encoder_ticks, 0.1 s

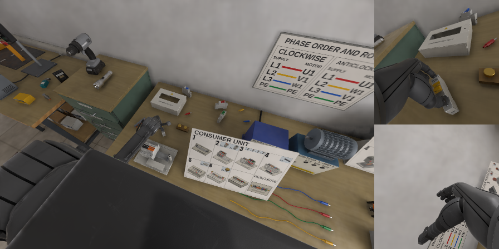R joints 3 75 46 132 56 -65 136, 450 -382 1521, 85 52 8, 53 -84 -15, 81, tips 13 -10 103, 18 89 104, 3 89 105, -11 90 102, -24 88 86. L joints -7 22 -5 95 -4 -54 61, 457 330 844, 14 -15 -98, -74 -67 0, 26, tips 12 -13 104, 13 -65 105, 5 -38 53, -8 -35 48, -18 -34 43. Torso joints 890. Base. Head 22 58. Camera 116 25 1546, 49 20 -85, 38 -93 0
2086,2905,2569,3545,2684,1304,3598,81,13,-10,103,18,89,104,3,89,105,-11,90,102,-24,88,86,1967,2297,1994,3128,2007,1429,2741,26,12,-13,104,13,-65,105,5,-38,53,-8,-35,48,-18,-34,43,890,0,0,2048,2299,2707

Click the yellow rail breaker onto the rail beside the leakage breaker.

2086,2903,2571,3547,2686,1301,3597,81,13,-10,103,18,89,104,3,89,105,-11,90,102,-24,88,86,1871,2335,1993,3268,1988,1431,2718,10,14,-35,99,15,-43,100,5,-38,52,-8,-35,48,-18,-35,43,890,0,0,2048,2298,2707
